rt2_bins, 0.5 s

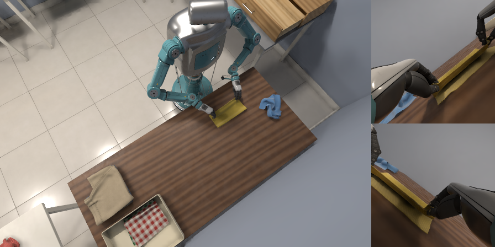R 486 -152 37, 56 29 -78, 77 17 62, 0, tips 14 42 125, 21 49 125, 6 49 126. L 463 81 35, 57 -26 -78, -77 16 -62, 0, tips 15 -43 123, 21 -53 125, 5 -50 124. Base. Camera 783 -613 1487, -24 16 -96, 55 83 0

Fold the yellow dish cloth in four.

0 128 128 128 129 128 128 165 125 85 141 130 165 137 127 156 133 128 128 128 128 128 128 165 125 167 140 130 97 136 128 106 132 128 128 128
